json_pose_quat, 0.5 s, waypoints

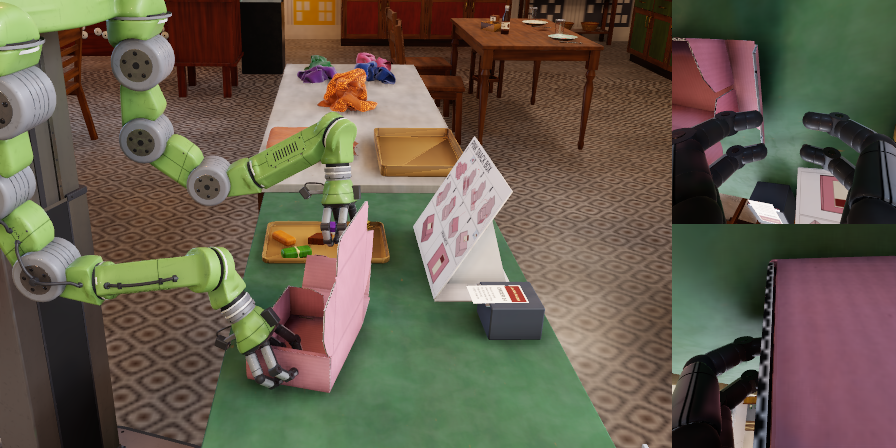R 550 -120 18, 61 4 -79, -7 100 0, 5, tips 18 -11 129, 18 10 128, -18 10 128, -18 -11 129. L 514 258 116, 16 -25 -95, -6 96 -27, 35, tips 18 24 131, 18 -27 131, -18 -24 131, -18 24 130. Base. Camera 1000 -1157 797, -31 87 -39, 94 34 1
{"right": {"position": [0.550, -0.120, 0.018], "rotation": [0.324, -0.033, 0.945, 0.010], "gripper": 0.005, "thumb": [0.018, -0.011, 0.129], "index": [0.018, 0.010, 0.128], "middle": [-0.018, 0.010, 0.128], "ring": [-0.018, -0.011, 0.129]}, "left": {"position": [0.514, 0.258, 0.116], "rotation": [0.074, -0.042, 0.988, -0.132], "gripper": 0.035, "thumb": [0.018, 0.024, 0.131], "index": [0.018, -0.027, 0.131], "middle": [-0.018, -0.024, 0.131], "ring": [-0.018, 0.024, 0.130]}, "base": [0.000, 0.000, 0.000]}

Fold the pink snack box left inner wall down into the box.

{"right": {"position": [0.550, -0.119, 0.005], "rotation": [0.333, -0.033, 0.942, 0.012], "gripper": 0.000, "thumb": [0.018, -0.007, 0.127], "index": [0.018, 0.006, 0.126], "middle": [-0.018, 0.004, 0.125], "ring": [-0.018, -0.004, 0.126]}, "left": {"position": [0.513, 0.289, 0.068], "rotation": [0.077, -0.043, 0.985, -0.150], "gripper": 0.032, "index": [0.018, -0.024, 0.131], "ring": [-0.018, 0.024, 0.131]}}
